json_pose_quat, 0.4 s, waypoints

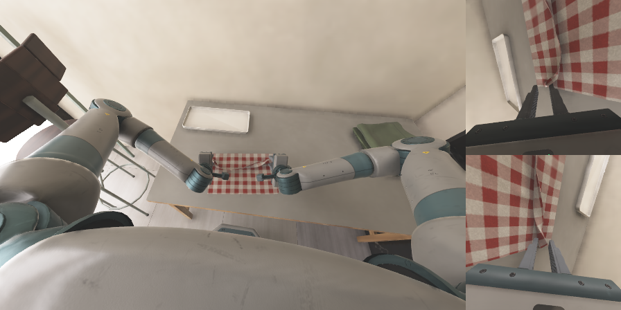R 523 -125 32, 70 8 -71, 70 9 70, 28. L 491 171 33, 70 9 -71, -70 -8 -71, 28. Base. Head 8 58. Camera 123 10 696, 52 7 -85, 14 -99 0
{"right": {"position": [0.523, -0.125, 0.032], "rotation": [0.256, 0.614, 0.691, 0.283], "gripper": 0.028}, "left": {"position": [0.491, 0.171, 0.033], "rotation": [0.287, -0.691, 0.613, -0.254], "gripper": 0.028}, "base": [0.000, 0.000, 0.000], "head": [0.140, 1.012]}

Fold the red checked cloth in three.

{"right": {"position": [0.477, -0.131, 0.036], "rotation": [0.218, 0.628, 0.708, 0.240]}, "left": {"position": [0.443, 0.164, 0.036], "rotation": [0.242, -0.708, 0.627, -0.217]}}
